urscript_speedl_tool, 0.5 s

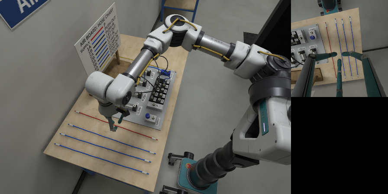R -142 710 330, 1 100 1, -85 1 -52, 19, tips 0 -16 199, 14 8 199, -14 8 199. Base. Camera 1841, 0 83 56, 100 1 0

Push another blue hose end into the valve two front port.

speedl(in_tool([0.109, 0.075, 0.188, 0.35, 0.14, 0.96]), a=5)
rq_move(227)
set_thumb([0.000, 0.000, 0.000])
set_index([0.000, 0.000, 0.000])
set_middle([0.000, 0.000, 0.000])
set_base([0.000, 0.000, 0.000])
